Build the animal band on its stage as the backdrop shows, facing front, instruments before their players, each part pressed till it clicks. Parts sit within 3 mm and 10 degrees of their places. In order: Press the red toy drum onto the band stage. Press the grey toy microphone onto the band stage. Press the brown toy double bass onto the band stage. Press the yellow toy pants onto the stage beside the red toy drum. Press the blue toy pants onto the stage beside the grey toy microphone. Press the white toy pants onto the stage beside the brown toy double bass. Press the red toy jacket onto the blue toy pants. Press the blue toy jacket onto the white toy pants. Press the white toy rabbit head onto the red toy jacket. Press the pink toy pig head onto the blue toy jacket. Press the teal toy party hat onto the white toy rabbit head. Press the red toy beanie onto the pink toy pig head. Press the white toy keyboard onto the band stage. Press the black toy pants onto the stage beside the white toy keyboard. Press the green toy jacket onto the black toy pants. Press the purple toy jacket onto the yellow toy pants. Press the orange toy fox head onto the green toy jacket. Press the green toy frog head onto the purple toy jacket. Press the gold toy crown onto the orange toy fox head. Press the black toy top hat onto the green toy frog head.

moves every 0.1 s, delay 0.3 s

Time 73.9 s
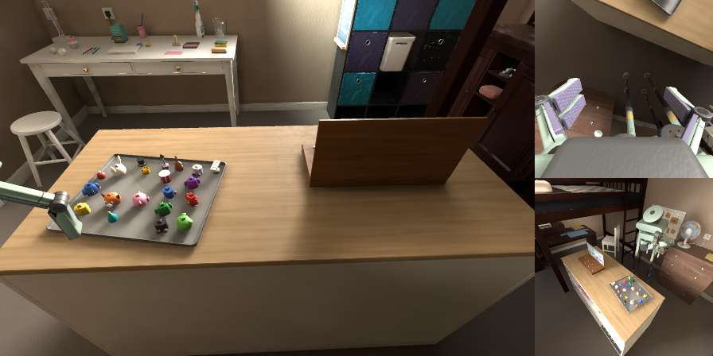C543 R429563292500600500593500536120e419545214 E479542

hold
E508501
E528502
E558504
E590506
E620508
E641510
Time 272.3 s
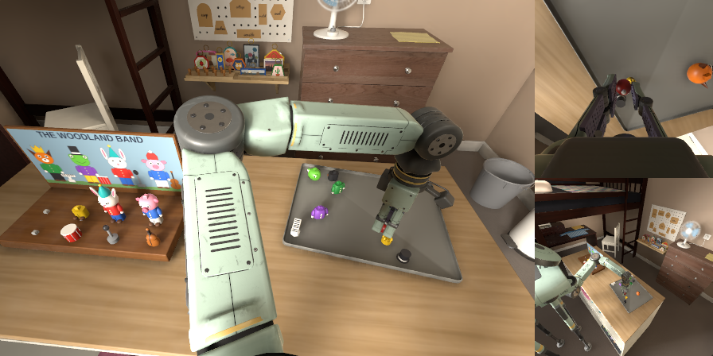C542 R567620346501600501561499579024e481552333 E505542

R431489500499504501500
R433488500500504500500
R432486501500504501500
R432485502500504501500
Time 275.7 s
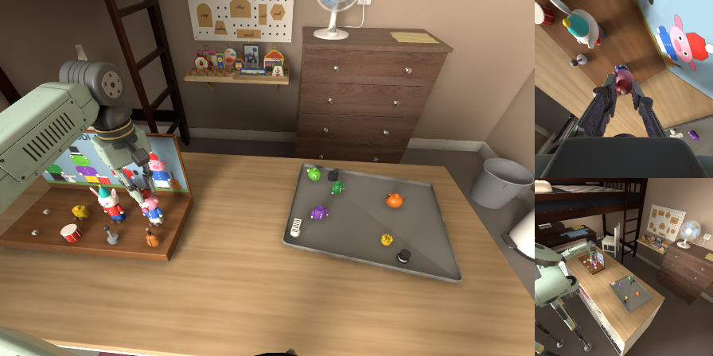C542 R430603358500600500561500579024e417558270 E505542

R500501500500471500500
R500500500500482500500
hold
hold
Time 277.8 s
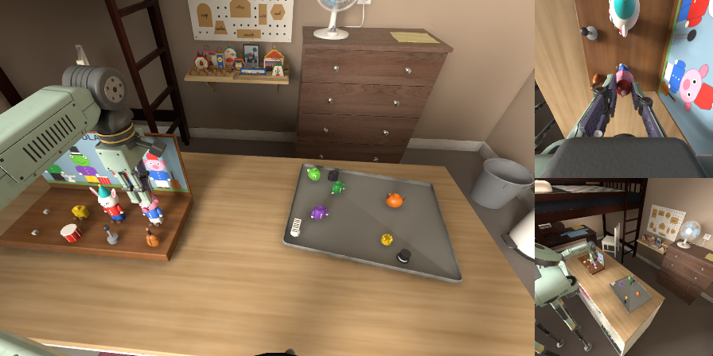C542 R430605358500600500509500600023e418556269 E505542

R501490500500500500509
R502473500500499500500
R509466499500495500503
R519475499500488500500
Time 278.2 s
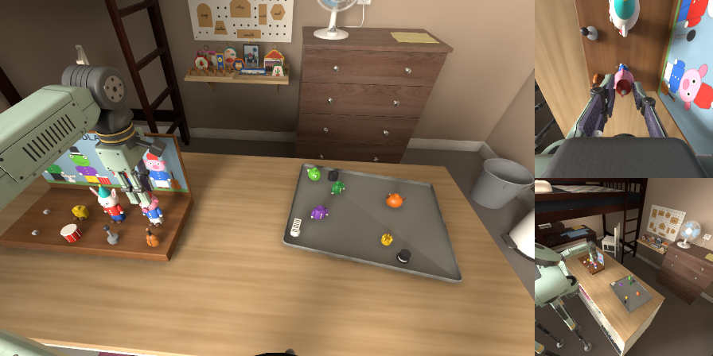C542 R430605358500600500509500600030e418556269 E505542

R534490499500482500500
R549503498500477500500
R559513497500475500500
R565520496500474499500e505498515
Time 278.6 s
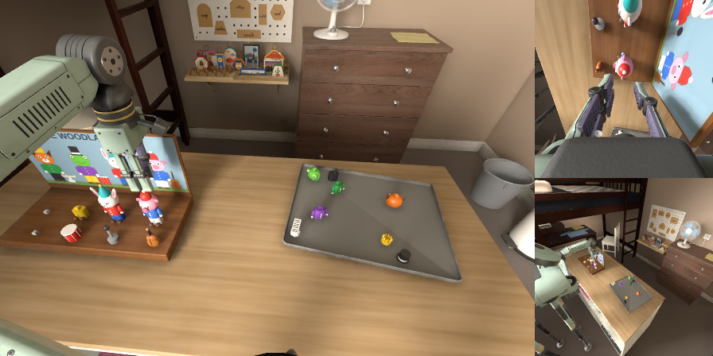C542 R436593358500600500497500600033e420550270 E505542

R566525497500474499500e504507522
R566529497500474499500e507507527
R565530497500474499500e509511532
R567530497500474499500e512513538
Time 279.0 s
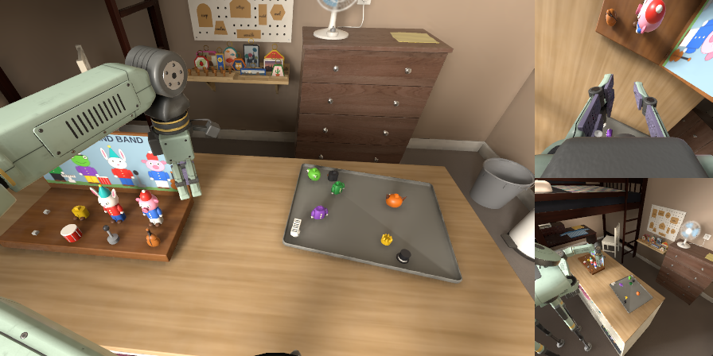C542 R461599357499600500461499592033e422546274 E505542

R566528497500474499500e518507540
R566526497500474499500
R561522497500474499500
R553519497500475499500e525504535
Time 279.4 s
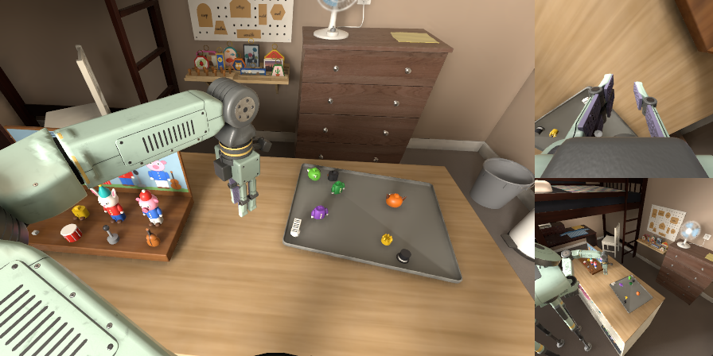C542 R486610355499600500433500574033e426550288 E505542

R540513498500479499500e518515529
R525508499500485499500e512512519
R513504500501491500500e507504509
R504501500e502500502
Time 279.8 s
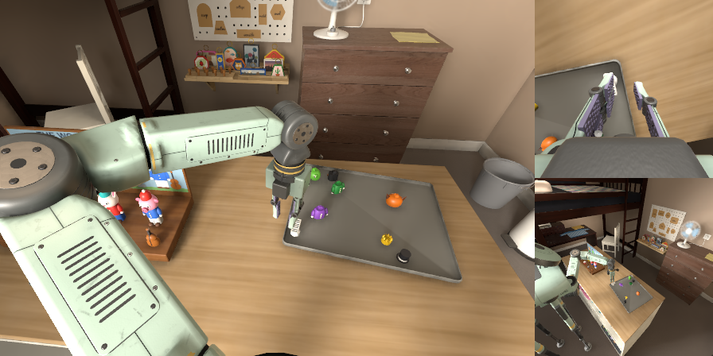C542 R514621354500600500409500541033e437550305 E505542

R501500500
hold
hold
R500508500
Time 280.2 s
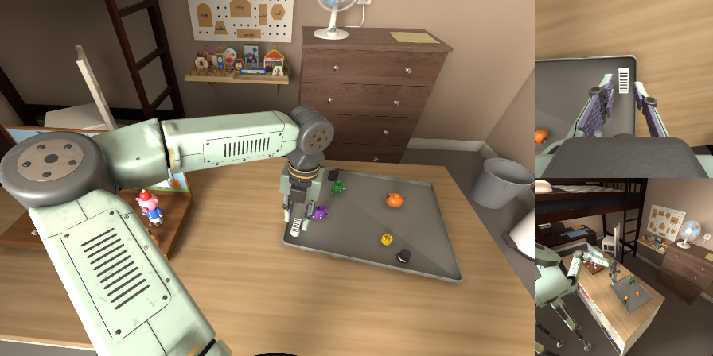C542 R520622354499600500405499530033e441553310 E505542

R500517501
R500520501
R500517500500500500476
R500511499
R500505500
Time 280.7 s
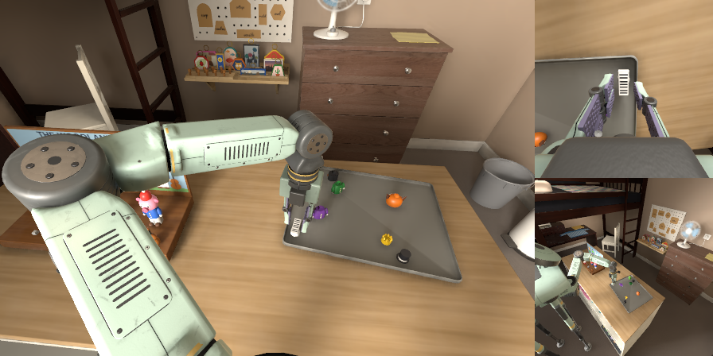C542 R520626354500600500405500530033e441555311 E505542

hold
hold
hold
hold
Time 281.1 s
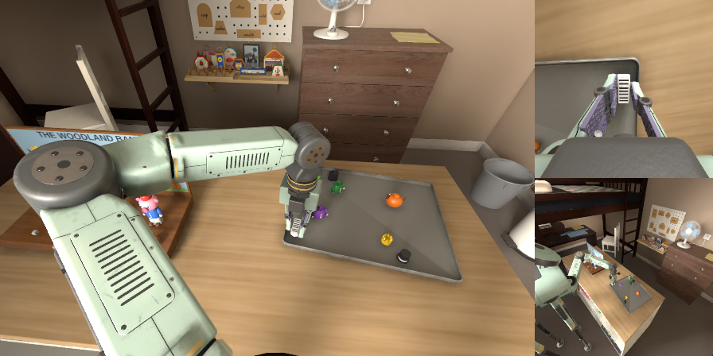C542 R520631354500600500405500530018e441557311 E505542

R500498500
R500495500
R500487500
R500480500
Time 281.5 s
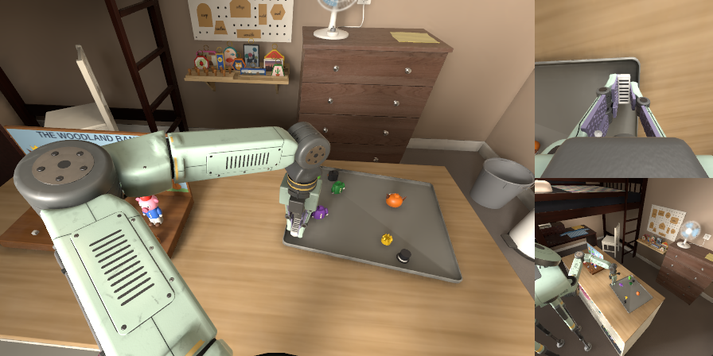C542 R520631354500600500405500530017e441557311 E505542

R500476500
R500477500
R500485500
hold
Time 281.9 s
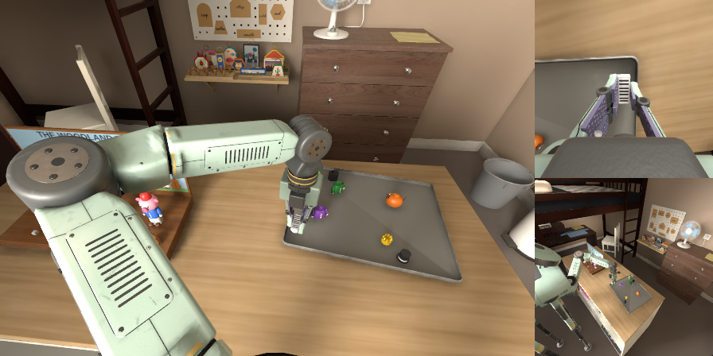C542 R520626354500600501405499530017e441554310 E505542

R500500500
hold
hold
B501505500
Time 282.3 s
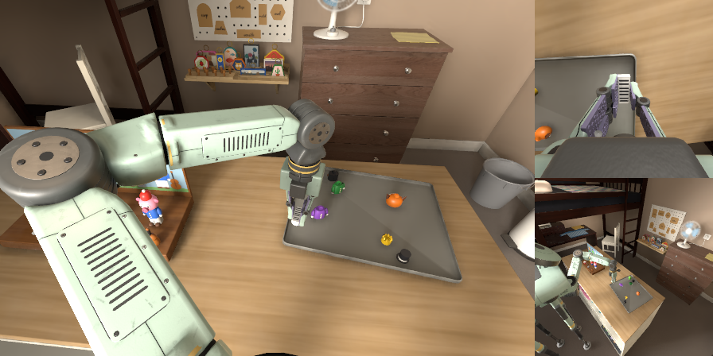C542 R520619354500600500405499530017e441551309 E505542

B502513499
B502523499
B503530499
R499500500500500499500 B504534499
B505535498
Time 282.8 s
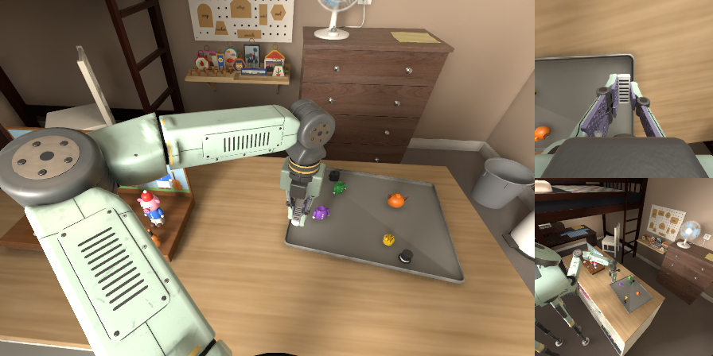C542 R519619354499600500405499530017e441551310 E505542

B504534498
B503529499
B502523500
B502513500
